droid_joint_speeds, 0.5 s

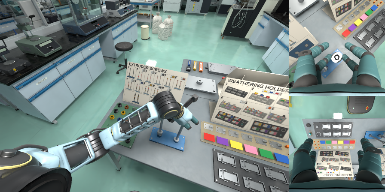R joints 17 113 2 107 -63 101 107, 359 -427 432, 0 0 -100, 0 100 0, 112, tips 19 -66 131, 19 66 131, -19 66 131, -19 -66 131. L joints 30 8 -45 113 23 -87 102, 474 -62 236, 46 -45 -77, -70 -72 0, 37, tips 19 27 131, 19 -27 131, -19 -20 133, -19 21 133. Torso joints 773. Base. Head 19 46. Camera 129 24 687, 66 23 -72, 32 -95 0

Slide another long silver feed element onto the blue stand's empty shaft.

[-0.01, 0.00, 0.01, -0.01, 0.00, 0.00, -0.01, 0.00, 0.000, 0.000, 0.000, 0.000, 0.000, 0.000, 0.000, 0.000, 0.000, 0.000, 0.000, 0.000, -0.54, 0.32, -0.06, -0.01, -0.30, 1.14, -0.05, 0.67, 0.000, 0.000, 0.000, 0.000, 0.000, 0.000, 0.000, 0.000, 0.000, 0.000, 0.000, 0.000, -0.001, 0.000, 0.000, 0.000, 0.00, 0.00]
